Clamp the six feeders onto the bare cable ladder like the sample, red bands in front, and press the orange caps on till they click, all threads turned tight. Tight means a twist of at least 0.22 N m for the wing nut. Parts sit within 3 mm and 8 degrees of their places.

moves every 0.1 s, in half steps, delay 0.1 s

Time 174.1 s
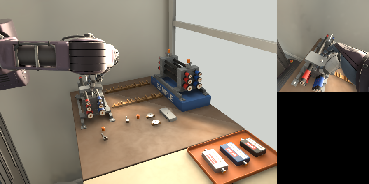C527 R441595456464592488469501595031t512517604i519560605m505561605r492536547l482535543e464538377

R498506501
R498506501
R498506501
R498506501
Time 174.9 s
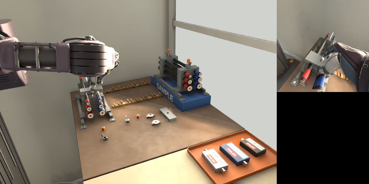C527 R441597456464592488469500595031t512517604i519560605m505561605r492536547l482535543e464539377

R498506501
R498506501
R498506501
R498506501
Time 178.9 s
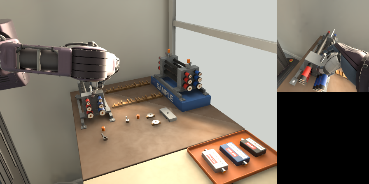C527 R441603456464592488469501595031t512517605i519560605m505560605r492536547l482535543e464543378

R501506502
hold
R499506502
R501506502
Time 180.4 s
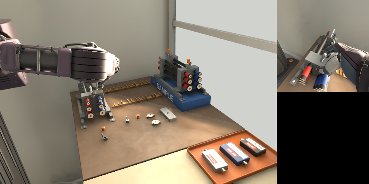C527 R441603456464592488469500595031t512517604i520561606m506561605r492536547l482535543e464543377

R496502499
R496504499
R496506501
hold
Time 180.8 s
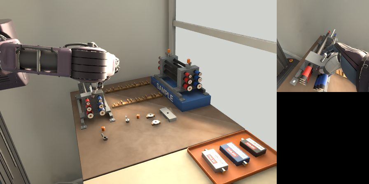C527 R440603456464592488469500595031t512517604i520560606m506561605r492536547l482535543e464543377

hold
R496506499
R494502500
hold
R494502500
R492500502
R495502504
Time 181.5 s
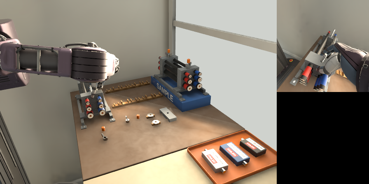C527 R440603456464592488469500595031t512517604i520560606m506561605r492536547l482535543e464543377

R495500504t503519495
R495498504
R495500506
R495504504
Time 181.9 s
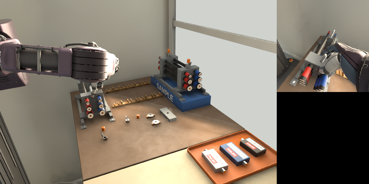C527 R440602456464592488469501595031t512517604i520560606m506560605r492536547l482535543e464543377

R496506501
R496506501
hold
R498504501
R500502500
R498502501
hold
R498506501
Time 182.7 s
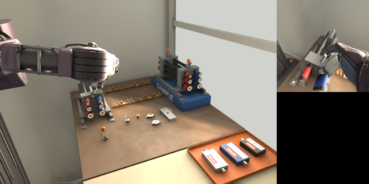C527 R440603457464592488469500595031t512516604i520559606m506560604r492536547l482535543e464543378

hold
hold
R501506502
R502504499
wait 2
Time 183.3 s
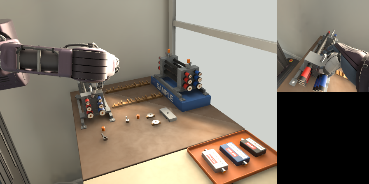C527 R440603457464592488469500595031t513516604i520559606m506560604r492536547l482535543e464543378

R498504501
R498506501
hold
R502504499
R502502499
hold
R500506500
hold
R500508500
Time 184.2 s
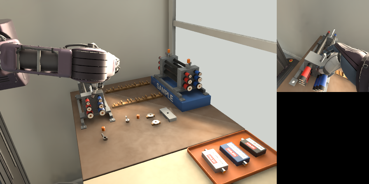C527 R441603457464592488469500595031t513516604i520560606m506560605r492536547l482535543e464544378

hold
R503504497
R499504498
hold
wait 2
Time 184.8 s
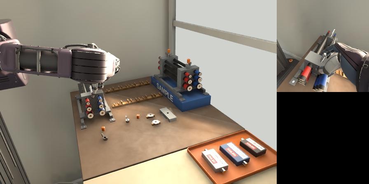C527 R441603456464592488469500595031t513517604i520560606m506560605r492536547l482535543e464544377

R498506501
R500504500
R501502496
R499502496
R498504499
R498506499
hold
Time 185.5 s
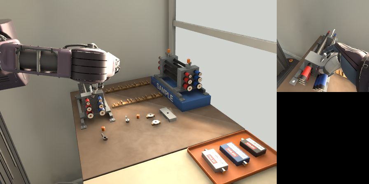C527 R441603456464592488469500595031t513517604i520560606m506561605r492536547l482535543e464544377

R498508499
R499506498
R499504496
hold
R498504499
R498506499t501518496i499488497m499492498
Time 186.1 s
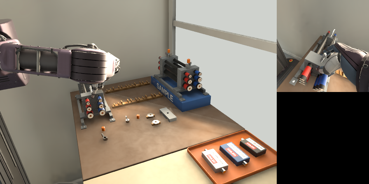C527 R441603456464592488469500595031t513517604i520560606m506561605r492536547l482535543e464544377

hold
R498508499
R497506497
R496504495
R497504497
R498506499
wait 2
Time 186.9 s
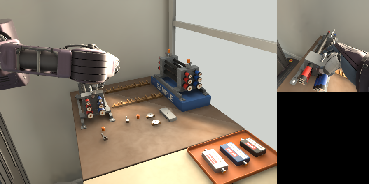C527 R441603456464592488469500595031t513517604i520560606m506561605r492536547l482535543e464544377

hold
R497504497
R494502495
R494502493
R494500493
R497500497
R498502499
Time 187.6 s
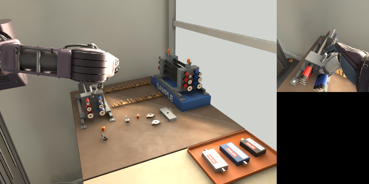C527 R440603456464592488469500595031t512518604i520561606m505561605r492536547l482535543e464544376

R498504501
R498506501
hold
R498506499
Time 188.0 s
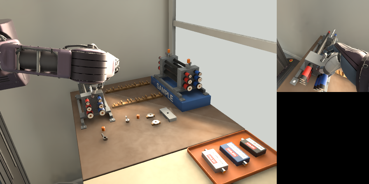C527 R440603456464592488469500595031t512517604i520561606m506561605r492536547l482535543e464544377

R495504497
R491502498
hold
R493502498
R494500500
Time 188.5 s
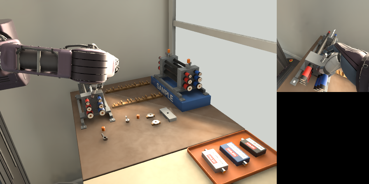C527 R440603456464593488469500595031t511517604i520560606m505561605r492536547l482535543e464544377

R494502502
R494504502
R496506501t504518496i498489497
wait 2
R492504502
R493502504
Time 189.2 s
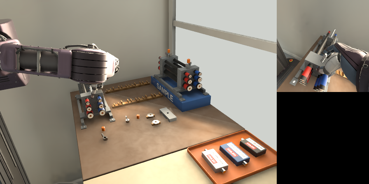C527 R440603456464593488469500595031t512517604i519560605m505560605r492536547l482535543e464544377

hold
R494500502
hold
R496502501
R496504501
R496504501
R496506501
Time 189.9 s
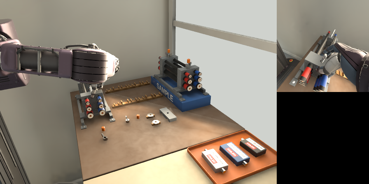C527 R440603457464592488469500595031t513516604i519559605m505560605r492536547l482535543e464544377

hold
R497502503
hold
hold
R498504501
R498506501t501520496i499490498
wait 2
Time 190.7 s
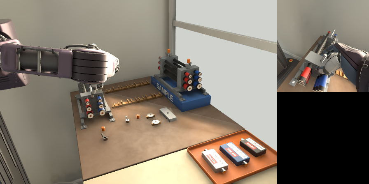C527 R440603457464592488469500595031t513516605i519559605m505560605r492536547l482535543e464544378

R501502502
hold
R499504502
R499506502
R498506501
R498508501t500519495
R501506502
R503504503
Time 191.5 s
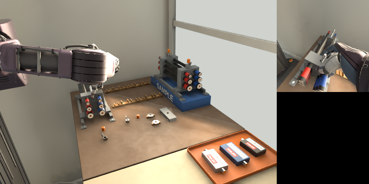C527 R440603457464592488469500595031t513516605i519559605m505560605r492536547l482535543e464544378

R501504502
R498504501
hold
R498506501
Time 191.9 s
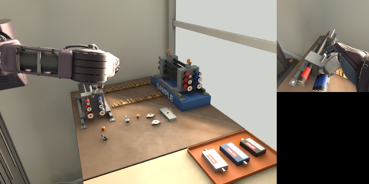C527 R440603457464592488469500595031t513516604i519559605m505560605r492536547l482535543e464544378

hold
R502504499
R502502501t499519495
R501502502
R498504501
R498506501
hold
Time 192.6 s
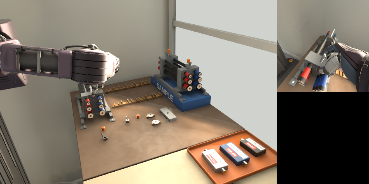C527 R441603457464592488469500595031t512516604i519560605m505560605r492536547l482535543e464544378

R501506502
R502504499
R506502498
R506504498
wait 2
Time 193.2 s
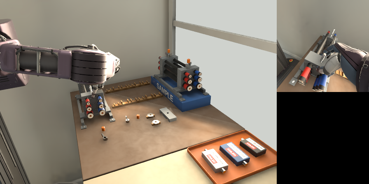C527 R441603457464592488469500595031t512517604i519560606m505560605r492536547l482535543e464545377

R502496501
R504492501
R504498501
R504506501t499514497i499492498m500494498
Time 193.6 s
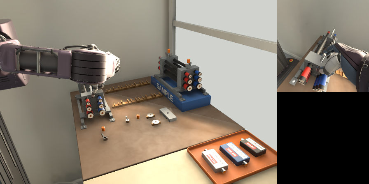C527 R441602456464592488469501595031t512517604i519560606m506561605r492536547l482535543e464544377

Rt500505499i500497499m500498499
Rt500499500i500501500m500501500
Rt500497500i500503500m500503500
Rt499495500i499505500m500505500
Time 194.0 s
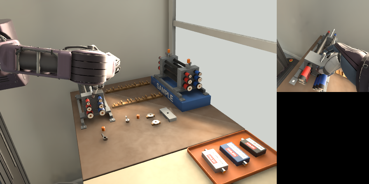C527 R441603456464592488469500595034t513516604i520562606m506562605r492536547l482535543e464545377

Rt499494500i500506500m499505500r500500501l500499503
Rt500497500i500504500r500498505
Rm500501500r500499504l500498505
Rl500500503
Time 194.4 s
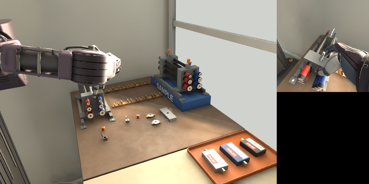C527 R442603456464592488469501595044t512511604i520567606m505567605r492535549l482534545e464545377

Rr500500502l500500502
Rl501500501
Rr500500502l500500501
Rr500500502l500500501
Rl500500501
R499490502500502500500
R501470502r500500501
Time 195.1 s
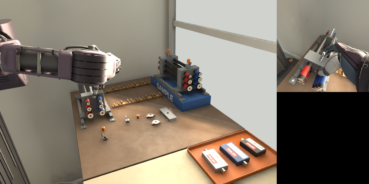C527 R442603456464592488469501595044t513511604i520568606m506567605r492534554l481533549e464545377

R511450503499508496500t500499500i500501499m500501500l501500501
R530436504498518492500r500499501
R550444506496530487500i500501500
R558466506496536485500e496452487
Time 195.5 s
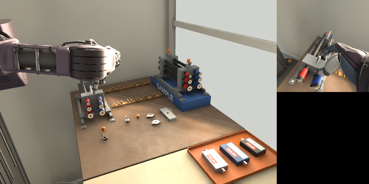C527 R444595457465593489474502597045t513510604i520568605m506568605r492534555l482533550e464540375

R562492507496538485500
R565508508497540484500
R567516508497540482500l500499500
R562520507495538483500
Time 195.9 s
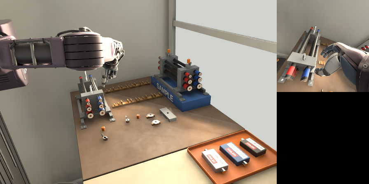C527 R457592458473596494500506600046t513510604i520569605m506568605r492533556l482533550e463533374

R562520507495538483500
R564522506495540483500e503480518
R566522506495540483500
R568524503495540483500
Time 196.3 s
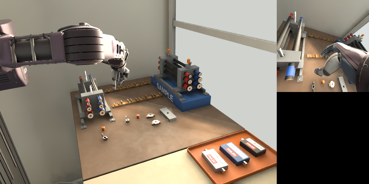C527 R470596459482598497526507596046t513510604i520569605m506568605r492533556l482532550e463530375

R567526501495538483500
R568528499493538483500
R570530496494540485500
R572532496494540485500
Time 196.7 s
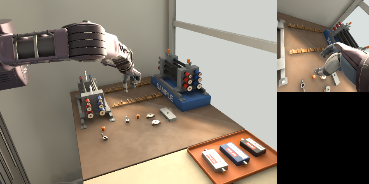C527 R484601459492600497551507586046t513510604i520569605m506568605r492533556l482532550e464530380

R572534492494540485500
R574536489491540484500
R577538486489540484500e507526538
R579542484490538486500
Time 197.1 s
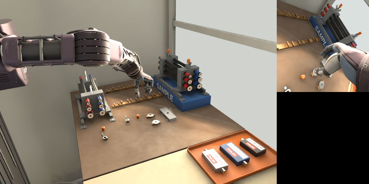C527 R497607458499600494570505572046t513510604i520569605m506568605r492533556l482532550e466536385

R581544479490538486500
R580548473488538489500
R569542474488534489500
R554536478491526492500
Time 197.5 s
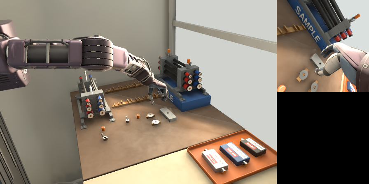C527 R515616453506599486588502548046t513510604i520569605m506568605r492533556l482532550e466542393

R533522486494516495500
R515510494
R501502498499502498500
R496500501
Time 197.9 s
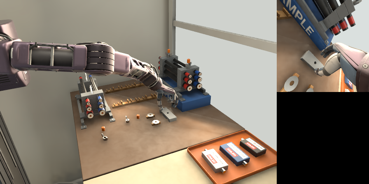C527 R523622450507598480593501537046t513510604i520569605m506568605r492533556l482532550e466547399

hold
R498500501
R500516500
R500532500e496518516
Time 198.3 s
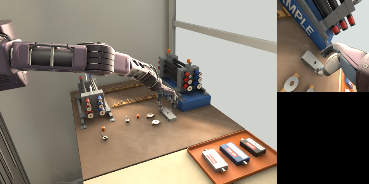C527 R523622450507598481593500537046t513510604i520569605m506568605r492533556l482532550e466547399

R499540502
R499536502499500498500
R498524501
R498510501
